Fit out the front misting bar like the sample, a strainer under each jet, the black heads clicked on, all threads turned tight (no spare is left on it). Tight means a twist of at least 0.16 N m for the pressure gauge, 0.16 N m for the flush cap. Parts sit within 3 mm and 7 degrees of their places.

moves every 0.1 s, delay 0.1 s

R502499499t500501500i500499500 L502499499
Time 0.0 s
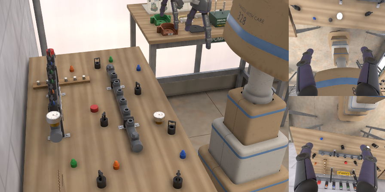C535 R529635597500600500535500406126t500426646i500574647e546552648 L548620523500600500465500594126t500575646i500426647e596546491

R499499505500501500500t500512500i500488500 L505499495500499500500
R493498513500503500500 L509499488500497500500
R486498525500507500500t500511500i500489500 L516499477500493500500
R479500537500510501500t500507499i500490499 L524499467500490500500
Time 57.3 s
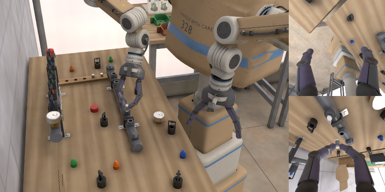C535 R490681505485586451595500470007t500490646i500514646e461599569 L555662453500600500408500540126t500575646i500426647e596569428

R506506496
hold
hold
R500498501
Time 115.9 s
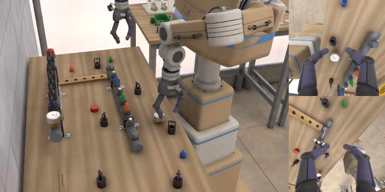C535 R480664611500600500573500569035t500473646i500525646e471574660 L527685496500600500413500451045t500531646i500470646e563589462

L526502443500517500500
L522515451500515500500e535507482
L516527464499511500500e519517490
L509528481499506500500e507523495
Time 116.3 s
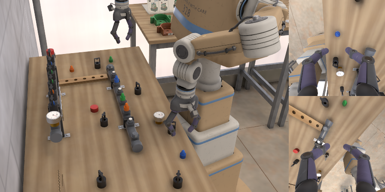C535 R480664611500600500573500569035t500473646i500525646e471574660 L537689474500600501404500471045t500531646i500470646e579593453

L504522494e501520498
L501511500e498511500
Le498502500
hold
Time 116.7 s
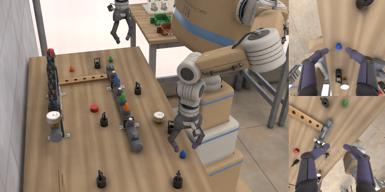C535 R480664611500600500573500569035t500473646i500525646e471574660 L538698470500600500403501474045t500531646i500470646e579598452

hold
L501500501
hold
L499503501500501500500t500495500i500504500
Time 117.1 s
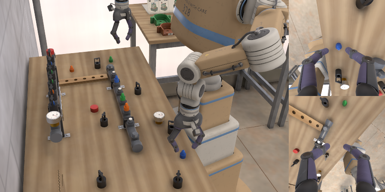C535 R480664611500600500573500569035t500473646i500525646e471574660 L538698470500600500403500474045t500531646i500470646e579598452

L496510502
L496516502i500504500
L498517502t500496500i500504500
L500513501t500496500i500504500
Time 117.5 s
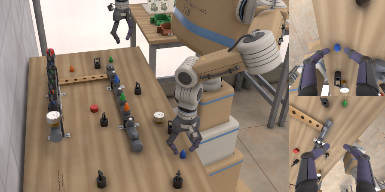C535 R480664611500600500573500569035t500473646i500525646e471574660 L537703471501600500403501475036t500526646i500474646e576602454

Lt500496500i500504500
Lt500496500i500504500
L501499501t500496500i500504500
Lt500496500i500504500
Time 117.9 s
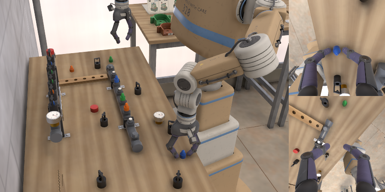C535 R480664611500600500573500569035t500473646i500525646e471574660 L537706471500600500403500475027t500522646i500478646e576602454

Lt500496500i500504500
Lt500496500i500504500
Lt500496500i500504500
L501494501t500496500i500504500
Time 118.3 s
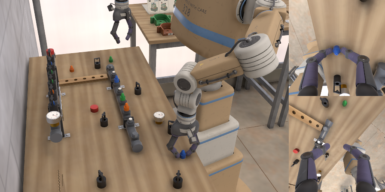C535 R480664611500600500573500569035t500473646i500525646e471574660 L536706471500600500403500475020t500518646i500482646e576602454

L501486501t500498499i500503499
L499472502t500495498i500509497
L496459504t500491496i500515494
L485456511t500490496i500515494
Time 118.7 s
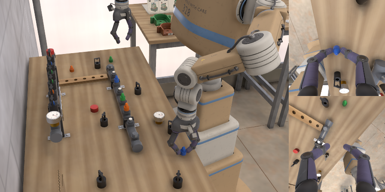C535 R480664611500600500573500569035t500473646i500525646e471574660 L536697471500600500403500475017t500517646i500483646e578597453

L470464522t500489496i500515494
L458476531e456486524
L452489535t500491497i500512495e450493531
L450496536t500495499i500508498e450500536
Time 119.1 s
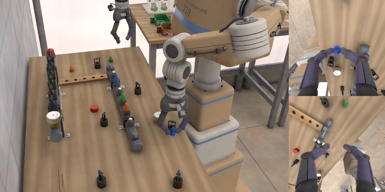C535 R480664611500600500573500569035t500473646i500525646e471574660 L522685481500600500403500475015t500516645i500484646e562590462

L451499536t500496499i500506498e453504540
L453499535
L457499532t500495498i500507497
L465499526t500494498i500509497
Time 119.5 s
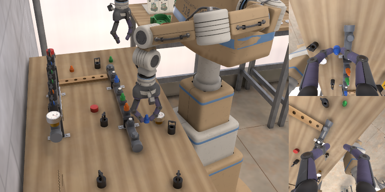C535 R480664611500600500573500569035t500473646i500525646e471574660 L501685496501600500403501475017t500516646i500483646e544592480

L476498518t500493497i500511496
L488499510t500494498i500509497
L497499503t500496498i500507498
hold
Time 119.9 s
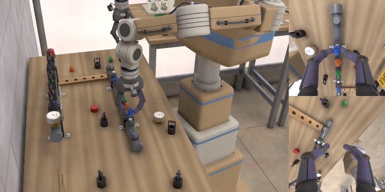C535 R480664611500600500573500569035t500473646i500525646e471574660 L491684504501600500403501475016t500516646i500483646e539593488

hold
hold
L501505500499500501500
L502512500
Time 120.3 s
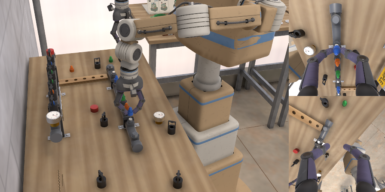C535 R480664611500600500573500569035t500473646i500525646e471574660 L491685503500600500403500475017t500517645i500483646e539594488

L502513500
L502510500
L502509500
L502508500
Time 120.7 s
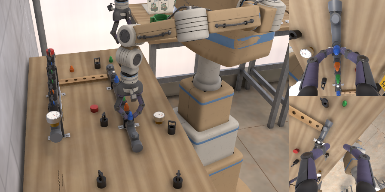C535 R480664611500600500573500569035t500473646i500525646e471574660 L491690503500600499403500475017t500517645i500483646e538597489

L502504500
hold
Lt500495499
Lt500493498i500509497
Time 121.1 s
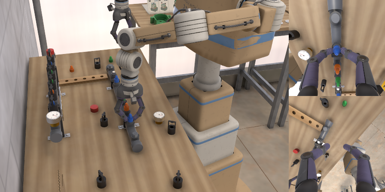C535 R480664611500600500573500569035t500473646i500525646e471574660 L491692504500600499403500475017t500517646i500484646e538598489

R501499499500501500500t500494500i500507500 Lt500495499i500507498
R499499498500506500500t500484500i500517500 Lt500498499i500502499
R496498497500512500500 Lt500501500i500499500
R491498495500521500500 Lt500504500i500497500
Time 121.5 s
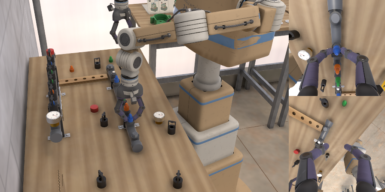C535 R479664611501600500577499564054t500464646i500534647e471574659 L491692504500600499403500475017t500517646i500483646e538598489

R487498493500529500500 Lt500505500i500495500
R485498492500533501500e499500492 Lt500509500i500491500
R484499492500535501500e501494490 Lt500506500i500493501
R484499492500535500500e501495490
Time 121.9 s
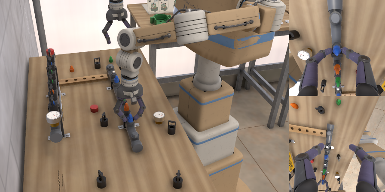C535 R473664608500600500597500526068t500457646i500542646e471574657 L491692504500600499403500475030t500524646i500477646e538598489

R485498492500535500500 L502497500
R485498491500535501500 L502489500
R484499492500535501500 L502477500
R484499492500535500500 L503462499
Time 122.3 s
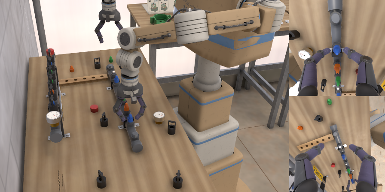C535 R465664604501600500596499474068t500457646i500542646e470575654 L491689503499600499403499475035t500526646i500474647e539596488

R484500492500536500500 L505450499
R485503492500535501500 L519449496e515460489
R484505492500535501500 L535453493e526456479
R485510492500534501500 L551472489e534468470
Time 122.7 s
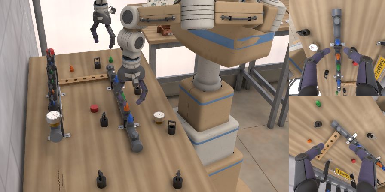C535 R457666601501600500569499428068t500457646i500542646e468578650 L496669502499600499403499475035t500526646i500474647e546579482

R486517492500534501500 L561488487e538483464
R488529493500527500500 L564497486e541493463
R491541495500519500500 L564499486
R496548498500511501500 L563500487
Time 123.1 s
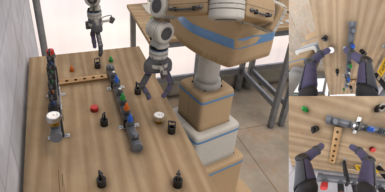C535 R451676598501600500532500405068t500457646i500542646e466587644 L521664497498600499403498475035t500526646i500474647e564574466

R500546500 L556499489
R502536501 L543500492
R502524501 L529500495
R501512501 L515500498
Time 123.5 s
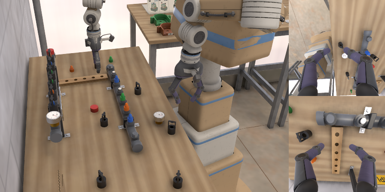C535 R451694598500600501525500403068t500457646i500542646e465597642 L541664492498600499403498475035t500526646i500474647e579575458

hold
hold
hold
hold
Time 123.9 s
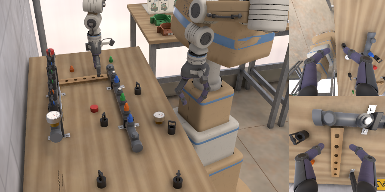C535 R450696598500600500526500403068t500457646i500542646e465598642 L543664492499600499403499475035t500526646i500474647e579575458

hold
R501498500 L502498502
hold
hold
hold
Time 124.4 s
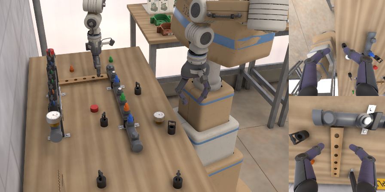C535 R450696597500600500526500403068t500457646i500542646e465598642 L543664492500600499403499475035t500526646i500474647e579575458

R501508501t500505500i500495500
R501518502
R501522502t500505500i500495500
R501518501t500505500i500495500
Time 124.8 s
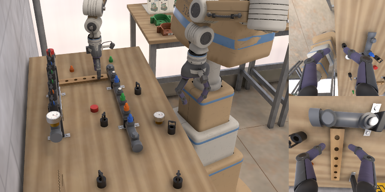C535 R450702598500600500526500403059t500462646i500538646e465602641 L543664492500600499403499475035t500526646i500474647e579575458

R501510501t500505500i500495500
Ri500495500
R501499500t500504500i500495500
Rt500504500i500495500
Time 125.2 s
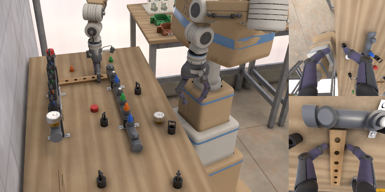C535 R450705598500600500526500403049t500467646i500533646e465604640 L543664492500600499403499475035t500526646i500474647e579575458

Rt500504500i500495500
Rt500504500i500495500
Rt500504500i500495500
R500498501t500504500i500495500
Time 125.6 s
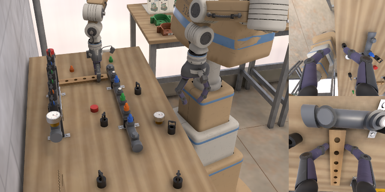C535 R450705598500600500526500403039t500472646i500527646e465604640 L543664492500600499403499475035t500526646i500474647e579575458

R494498499t500504500i500495500
R486499497t500503500i500495499
R479499494t500509498i500486496
R474499493t500515495i500477492
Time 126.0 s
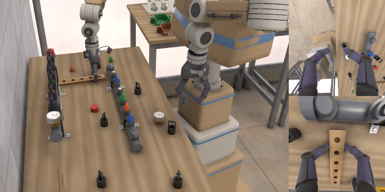C535 R445705596500600500526500403036t500473646i500526647e465605637 L543664492500600499403499475035t500526646i500474647e579575458

R472499493t500516494i500476491
R473499494t500517494i500475491
R478498494 L501499501
R484498496
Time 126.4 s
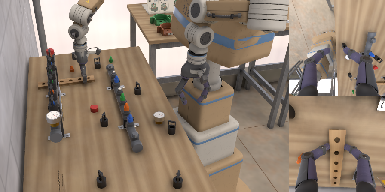C535 R433705593501600500526500403034t500474645i500525646e467608627 L543664492500600499403499475035t500526646i500474647e579575458

R493498498
hold
hold
hold
